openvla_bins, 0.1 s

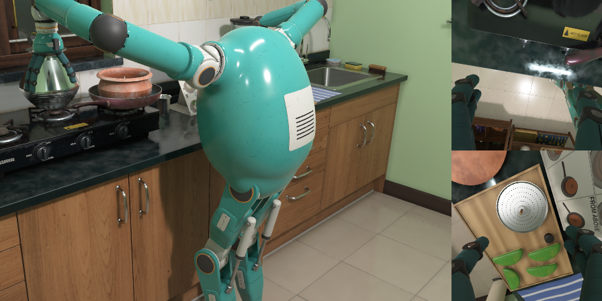R 148 -347 2349, -3 94 35, -46 -32 83, 108, tips 0 -63 146, 12 62 147, -12 62 147. L -511 -199 1491, -3 93 36, 59 -28 76, 126, tips 0 75 145, 12 -74 147, -12 -74 147. Base. Camera 661, 3 -93 -36

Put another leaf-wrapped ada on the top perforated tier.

145 128 144 129 124 125 219 128 128 128 128 128 128 128 128 128 128 128 128 128 128 128 255 128 128 128 128 128 128 128 128 128 128 128 128
